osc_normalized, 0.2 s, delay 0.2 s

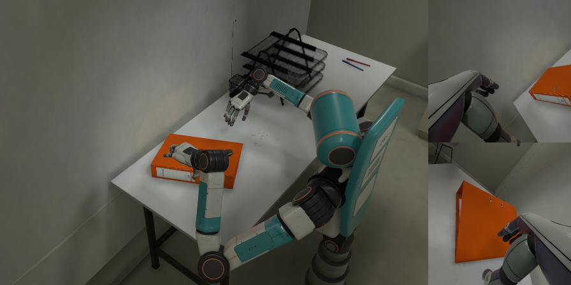R 640 -245 117, 5 19 -98, 17 97 20, 66, tips 15 7 122, 21 89 123, 4 88 123, -13 89 120, -28 88 105. L 504 262 324, 34 -6 -94, -93 15 -34, 93, tips 15 10 122, 21 -103 119, 4 -105 123, -13 -106 120, -28 -102 98. Camera -258 1068 1434, 46 -58 -67, -78 -62 1

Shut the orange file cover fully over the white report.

[-0.016, -0.065, 0.125, 0.110, -0.020, -0.109, -0.72, 0.000, 0.000, 0.000, 0.000, 0.000, 0.000, 0.000, 0.000, 0.000, 0.000, 0.000, 0.000, 0.000, 0.000, 0.000, 0.003, -0.002, -0.001, 0.000, 0.000, 0.000, -1.00, 0.000, 0.000, 0.000, 0.000, 0.000, 0.000, 0.000, 0.000, 0.000, 0.000, 0.000, 0.000, 0.000, 0.000, 0.000]
